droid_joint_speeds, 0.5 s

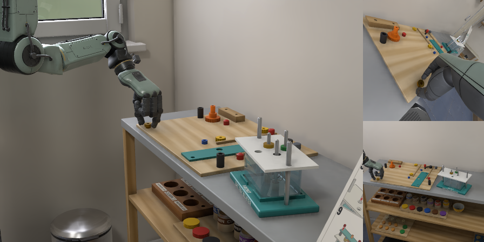R joints -35 -12 106 -37 -95 90, 405 73 33, 0 0 -100, 53 -85 0, 17, tips 20 31 149, 20 82 150, 8 52 89, -13 48 80. Torso joints 828. Camera 3 -1412 477, 31 91 -28, 94 -33 -1

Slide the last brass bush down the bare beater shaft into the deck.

[0.00, 0.00, -0.01, 0.00, 0.01, 0.01, 0.93, 0.000, 0.012, 0.000, 0.002, -0.013, 0.000, 0.000, 0.000, 0.000, 0.000, 0.000, 0.000, 0.000]
